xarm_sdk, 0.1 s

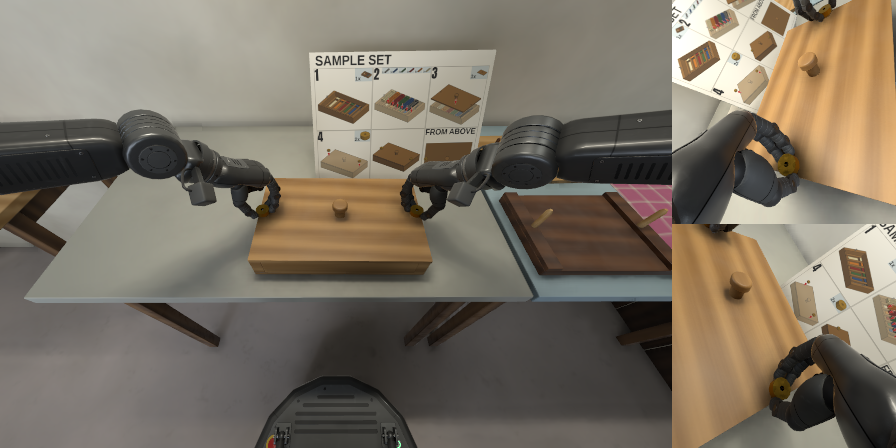R 496 -172 75, -1 0 -100, 78 63 -1, 20, tips 14 29 124, 24 64 125, 6 64 125, -10 42 56, -22 42 51. L 499 155 75, 0 0 -100, -62 78 0, 20, tips 15 -29 124, 24 -64 125, 6 -63 125, -10 -42 56, -22 -41 51. Base. Head 0 43. Camera 160 0 472, 60 0 -80, 0 -100 0
right.set_servo_cartesian([496.4, -171.7, 75.3, -179.6, -0.2, 128.9])
right.set_gripper_position(175)
right.move_thumb(13.9, 29.2, 123.9)
right.move_index(23.5, 64.3, 125.2)
right.move_middle(5.9, 63.7, 125.2)
right.move_ring(-10.4, 42.0, 56.1)
right.move_little(-22.0, 42.0, 50.8)
left.set_servo_cartesian([498.6, 155.5, 75.5, 179.9, 0.0, -141.4])
left.set_gripper_position(177)
left.move_thumb(14.8, -28.7, 124.2)
left.move_index(23.9, -64.1, 125.0)
left.move_middle(5.9, -63.3, 124.6)
left.move_ring(-9.8, -42.3, 56.4)
left.move_little(-21.8, -41.4, 51.3)
base.move(0.0, 0.0, 0.0)
head.move(-0.1, 43.1)

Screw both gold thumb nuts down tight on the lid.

right.set_servo_cartesian([496.4, -171.4, 75.2, -179.6, -0.3, 111.9])
right.set_gripper_position(47)
right.move_thumb(16.4, 40.2, 121.1)
right.move_index(22.5, 58.0, 123.4)
right.move_middle(5.8, 58.7, 123.3)
right.move_ring(-10.6, 42.2, 56.0)
right.move_little(-21.7, 42.0, 50.6)
left.set_servo_cartesian([497.6, 155.8, 76.3, 179.9, -0.1, -158.4])
left.set_gripper_position(48)
left.move_thumb(15.8, -34.7, 123.2)
left.move_index(22.9, -59.1, 124.0)
left.move_middle(5.9, -60.3, 123.6)
left.move_ring(-10.8, -43.3, 55.4)
left.move_little(-21.1, -40.5, 52.0)
head.move(-0.2, 43.1)
